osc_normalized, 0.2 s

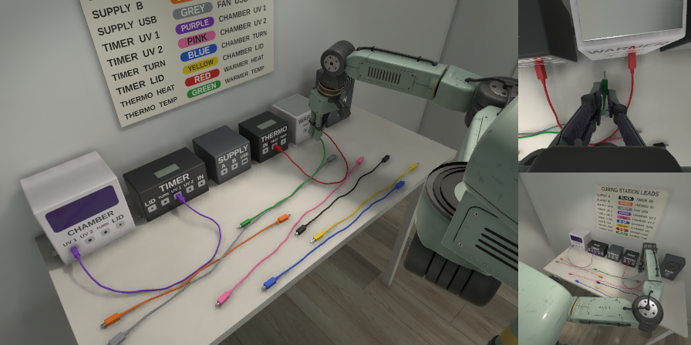R 745 -291 75, 20 -2 -98, -12 -99 -1, 9. Base. Camera 156 394 647, 61 -48 -63, -63 -77 -3

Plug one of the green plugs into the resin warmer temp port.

[0.063, -0.097, -0.097, -0.001, 0.008, 0.152, 1.00, 0.000, 0.000, 0.000]
